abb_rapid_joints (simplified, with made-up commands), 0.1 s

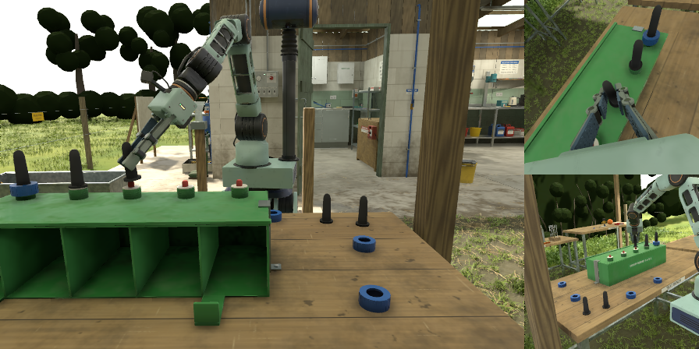R joints 6 21 5 98 -53 35 -104, 664 -146 227, 53 -45 -72, -65 -76 0, 19. Torso joints 249. Base. Camera 1346 255 350, -96 -16 -21, -16 99 -1
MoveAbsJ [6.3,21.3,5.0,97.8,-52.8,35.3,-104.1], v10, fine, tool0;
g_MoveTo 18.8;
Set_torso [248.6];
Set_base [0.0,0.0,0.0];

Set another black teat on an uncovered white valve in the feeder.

g_MoveTo 45.9;
